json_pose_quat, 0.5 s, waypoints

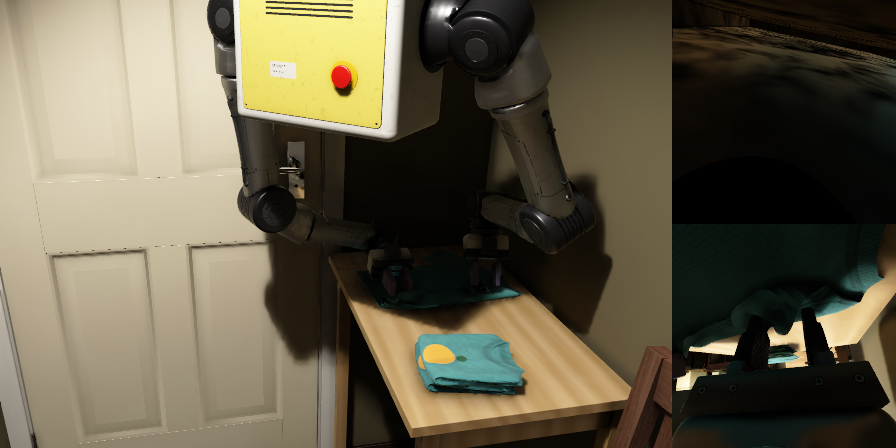R 373 -177 818, -42 -24 -88, 51 -86 0, 37. L 219 -36 829, -69 -69 -22, 70 -71 0, 28. Base. Camera -854 -531 1438, 79 49 -37, 53 -85 2
{"right": {"position": [0.373, -0.177, 0.818], "rotation": [0.064, 0.934, 0.256, -0.241], "gripper": 0.037}, "left": {"position": [0.219, -0.036, 0.829], "rotation": [0.236, 0.723, 0.299, -0.577], "gripper": 0.028}, "base": [0.000, 0.000, 0.000]}

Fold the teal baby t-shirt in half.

{"right": {"position": [0.387, -0.161, 0.852], "rotation": [0.040, 0.975, 0.160, -0.150]}, "left": {"position": [0.234, -0.016, 0.836], "rotation": [0.220, 0.750, 0.311, -0.541]}}
